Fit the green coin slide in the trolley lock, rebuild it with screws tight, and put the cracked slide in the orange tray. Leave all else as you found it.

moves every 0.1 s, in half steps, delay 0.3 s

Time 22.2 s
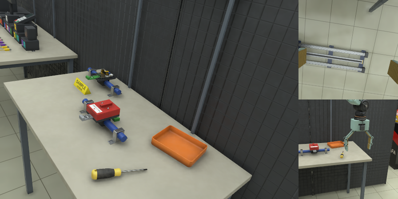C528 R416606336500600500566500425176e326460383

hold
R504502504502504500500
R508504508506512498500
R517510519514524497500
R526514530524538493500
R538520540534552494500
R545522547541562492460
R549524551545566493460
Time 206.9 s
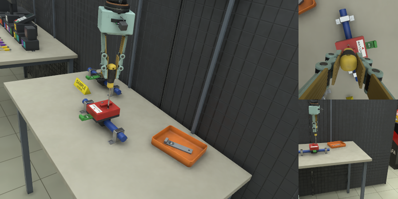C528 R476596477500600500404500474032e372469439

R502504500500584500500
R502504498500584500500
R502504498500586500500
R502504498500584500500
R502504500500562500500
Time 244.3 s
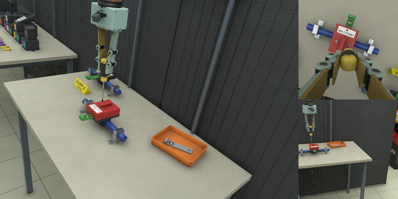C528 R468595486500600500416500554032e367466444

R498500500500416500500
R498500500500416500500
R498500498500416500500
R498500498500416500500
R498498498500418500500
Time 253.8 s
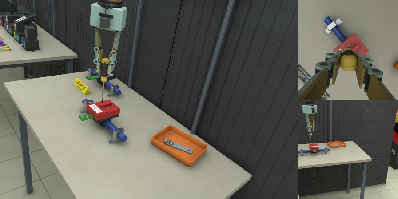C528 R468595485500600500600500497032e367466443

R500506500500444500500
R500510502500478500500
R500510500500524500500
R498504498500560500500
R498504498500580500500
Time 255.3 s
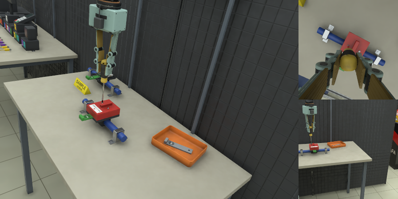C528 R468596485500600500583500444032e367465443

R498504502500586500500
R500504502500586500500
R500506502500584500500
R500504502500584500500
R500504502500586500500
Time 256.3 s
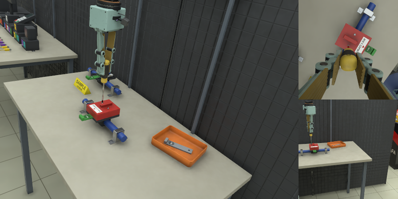C528 R467596486501600500447500415032e367466444

R500504502500586500500
R502504500500586500500
R502504500502584500500
R502504498502584500500
R502504498502586500500
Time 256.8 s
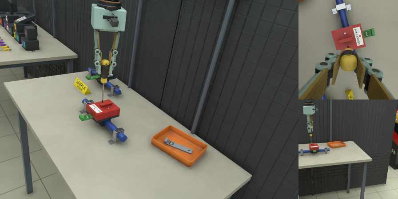C528 R468596487500600500403500476032e367466444

R502504500500586500500
R502504500500586500500
R502506500500584500500
R502506498500562500500
R502504498500530500500
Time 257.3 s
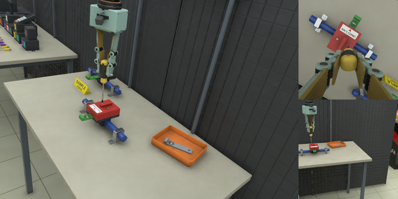C528 R468596486500600500413500550032e368466444

hold
R500504500500502500500
hold
R500500500
R500492500
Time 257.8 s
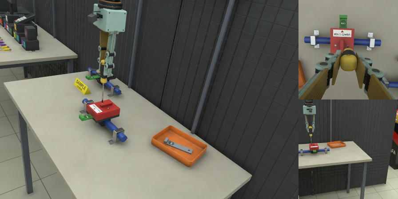C528 R469596486500600500442500582032e368467444

R500490500500480500500
R500490500500446500500
R498498500500422500500
R498500500500416500500
R498500502500418500500
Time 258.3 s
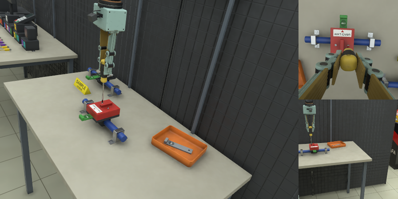C528 R469595486500600500439500579032e368466444

R498500502500418500500
R498500500500416500500
R498498498500416500500
R498498500500416500500
R498500500500418502500
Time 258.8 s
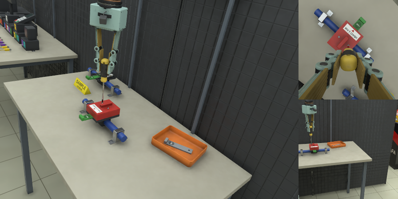C528 R468595487500600500402500518032e367466444

R498500500500416502500
R500500498500416500500
R498500498500416500500
R498498498500416500500
R500500498500416500500
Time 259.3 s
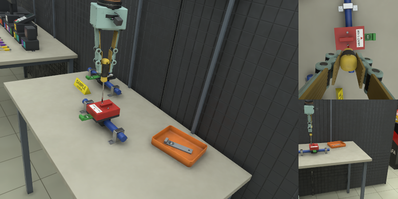C528 R468595486500600500417500444032e367466444

R500500498500416500500
R500500498500416500500
R500500498500418500500
R500498498500418500500
R500500498500416500500
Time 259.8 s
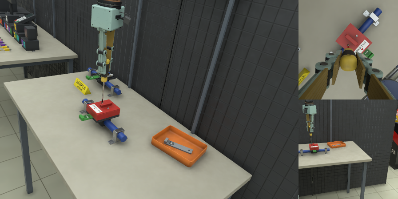C528 R467595486500600500480500402032e367465443

R500500498500416500500
R500500498500416500500
R502498500500416500500
R502498500500416500500
R502500500500418500500
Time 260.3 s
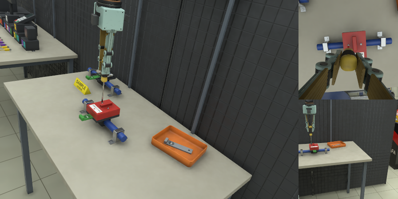C528 R468595485500600500553500415032e367465443

R502500498500418498500
R502500498500416498500
R500498500500416500500
R502500502500416500500
R502500502500416500500
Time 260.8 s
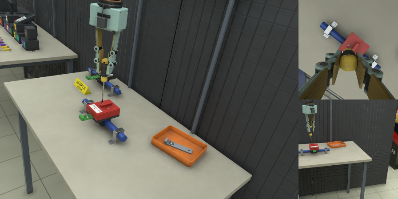C528 R468595485500600500597500475032e367466443

R502502500500418500500
R502504500500434500500
R500510500500464500500
R500510500500504500500
R498508498500546500500
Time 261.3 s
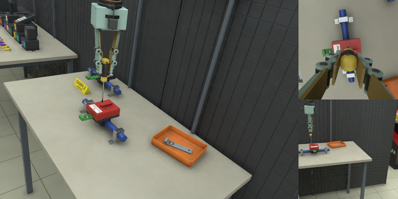C528 R468595485500600500587500550032e368466443

R498504498500574500500
R498504500500584500500
R498504500500586500500
R498504500500586500500
R498504500500586500500
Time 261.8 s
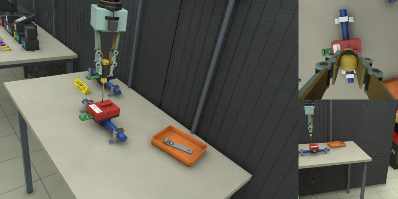C528 R468596485500600500592500538032e368466443

R500504500500586500500
R500504500500586500500
R498504500500586500500
R498504502500586500500
R498504502500586500500
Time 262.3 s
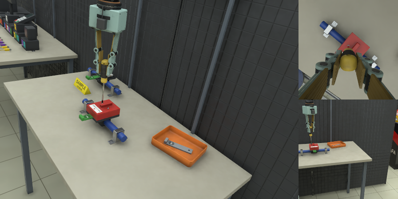C528 R468596485500600500593500463032e367466443

R498504502500586500500
R500504500500586500500
R500504502500586500500
R500504502500586500500
R500504502500586500500
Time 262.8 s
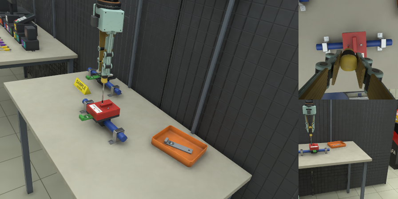C528 R467596486500600500542500409032e367466443

R500504500500586500500
R500504500500586500500
R500504500500586500500
R502504502500586500500
R502504500500586500500
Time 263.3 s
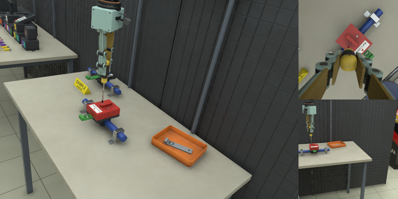C528 R467596486500600500467500406032e367466444

R502504500500586500500
R502504500502586500500
R502504500500586500500
R502504500500586500500
R502504500500586500500
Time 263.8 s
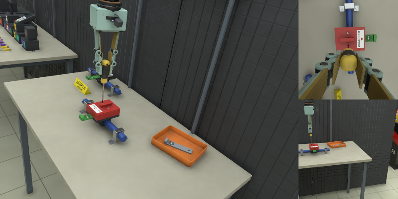C528 R468596486500600500411500455032e367466444

R502504500500586500500
R502504500500586500500
R502504500500586500500
R502504498500586500500
R500504498502576500500
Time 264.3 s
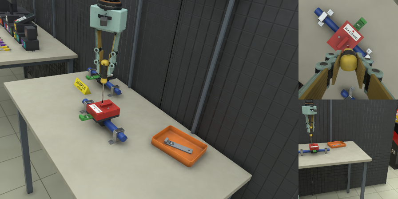C528 R468596486500600500405500530032e368466444

R500504498500544500500
R500504500500516498500
hold
R500504500500502500500
R500502500
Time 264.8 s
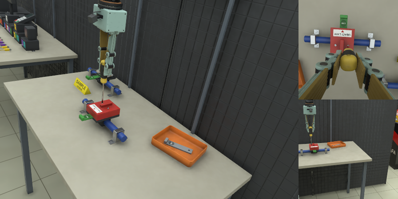C528 R469596486500600500442500581032e368467444

R500496500
R500490500500490500500
R500488500500460500500
R500494500500432500500
R500500502500418500500
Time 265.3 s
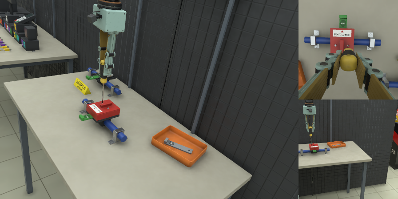C528 R468596486500600500443500582032e368466444

R498502502500416500500
R498498500500416500500
R498498500500418500500
R498500500500418502500
R498500500500416500500
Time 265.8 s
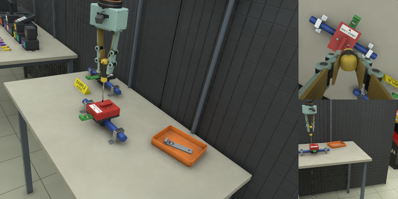C528 R468595486500600500407500537032e367466444

R498500500500416500500
R498498498500416500500
R500500498500416500500
R498500498500416500500
R498500500500418500500
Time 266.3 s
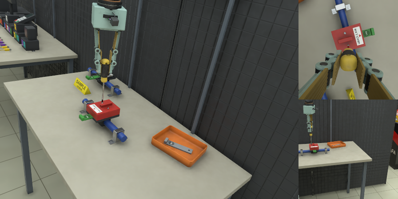C528 R468595486500600500407500463032e367466444

R498498498500418500500
R500500498500416500500
R500500498500416500500
R500500498500416500500
R500500498498416500500
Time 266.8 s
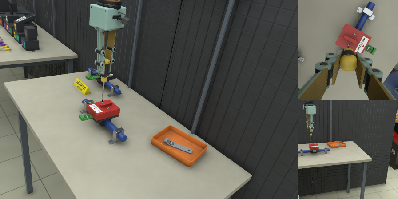C528 R467595486500600500458500409032e367465443

R500500498498416500500
R500500500500416500500
R502500498500416500500
R502498498500416500500
R502498498500416500500
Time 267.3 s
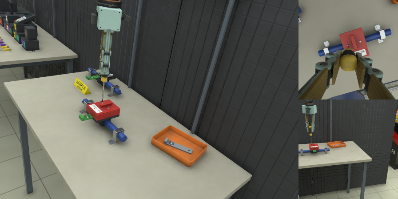C528 R467595485500600500534500406032e367465443

R500500500500418500500
R500500500500418500500
R502500500500416500500
R502498500500416500500
R502500500500416500500
